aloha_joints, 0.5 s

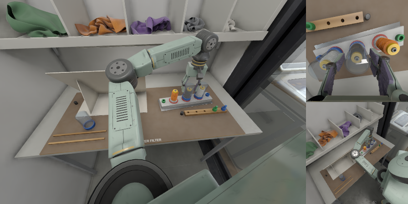R joints 5 105 80 88 75 100 112, 566 -418 925, 0 0 -100, 47 88 0, 62. Torso joints 577. Base. Head -24 47. Camera 229 -33 1307, 62 -28 -73, -41 -91 0
[0.085, 1.840, 1.394, 1.537, 1.304, 1.749, 1.962, 0.52, 0.577, 0.000, 0.000, 0.000, -0.421, 0.821]

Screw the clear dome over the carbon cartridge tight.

[0.076, 1.921, 1.474, 1.533, 1.223, 1.678, 0.931, 0.52, 0.578, 0.000, 0.000, 0.000, -0.420, 0.821]
